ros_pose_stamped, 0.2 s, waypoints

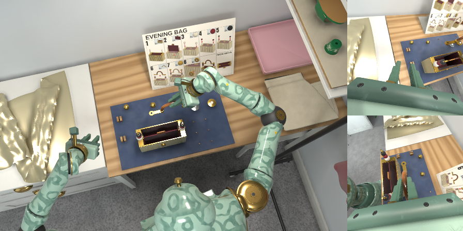R 546 -148 241, 12 64 -76, 98 -17 1, 12. L 534 196 247, 51 -36 -78, -57 -82 1, 24. Base. Camera 148 23 1386, 29 -13 -95, -40 -92 0
right_pose: {position: {x: 0.5464, y: -0.1479, z: 0.2409}, orientation: {x: -0.717, y: -0.603, z: -0.269, w: 0.223}}
right_gripper: {position: 0.0120}
left_pose: {position: {x: 0.5345, y: 0.1962, z: 0.2471}, orientation: {x: 0.901, y: -0.283, z: 0.313, w: 0.104}}
left_gripper: {position: 0.0243}
base: {forward: 0.0000, left: 0.0000, turn_left: 0.000}

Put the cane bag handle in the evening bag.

right_pose: {position: {x: 0.5218, y: -0.1043, z: 0.2709}, orientation: {x: -0.719, y: -0.601, z: -0.269, w: 0.224}}
right_gripper: {position: 0.0004}
left_pose: {position: {x: 0.5346, y: 0.1964, z: 0.2466}, orientation: {x: 0.899, y: -0.287, z: 0.314, w: 0.104}}
base: {forward: 0.0000, left: -0.0001, turn_left: 0.000}
